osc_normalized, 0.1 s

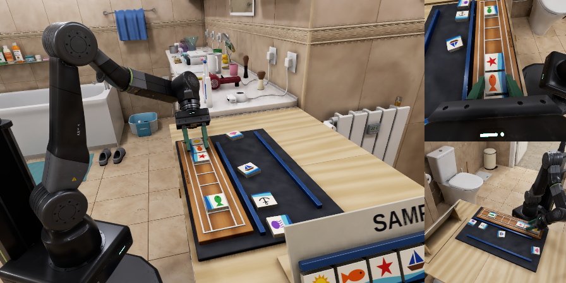R 389 266 41, 33 -60 -73, -88 -48 0, 47. Base. Camera 663 -418 430, -28 85 -45, 96 28 -6

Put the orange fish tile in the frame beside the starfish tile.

[0.000, -0.003, 0.000, 0.000, 0.000, 0.000, -0.13, 0.000, 0.000, 0.000]
